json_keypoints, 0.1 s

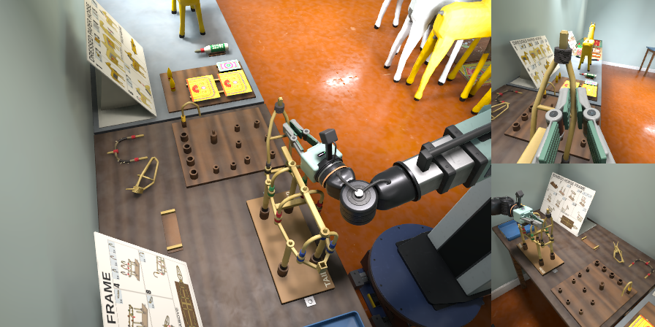R 606 -195 290, 22 -97 -2, -96 -22 15, 7. Base. Camera 884 317 884, -20 -59 -79, -96 29 3
{"arm": {"points": [579.5, -77.9, 292.6, 619.2, -191.9, 288.4, 593.4, -197.9, 292.3]}, "base": [0.0, 0.0, 0.000]}

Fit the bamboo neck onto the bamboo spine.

{"arm": {"points": [579.5, -77.9, 287.7, 616.0, -192.6, 283.8, 596.6, -197.1, 286.7]}}
